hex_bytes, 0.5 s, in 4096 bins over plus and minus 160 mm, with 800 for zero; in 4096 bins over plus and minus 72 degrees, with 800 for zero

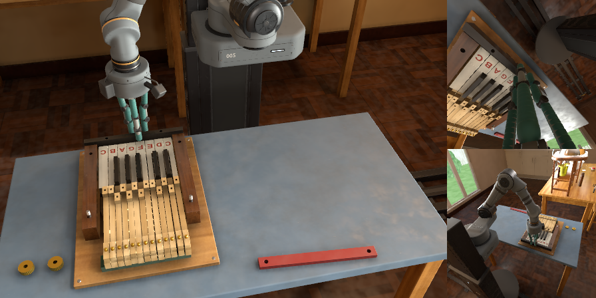R -224 771 915, 0 100 1, -19 -1 98, 24. Base. Camera 840, 0 67 74, 100 0 0

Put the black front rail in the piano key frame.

7FD7F98A1800800800E32800800800
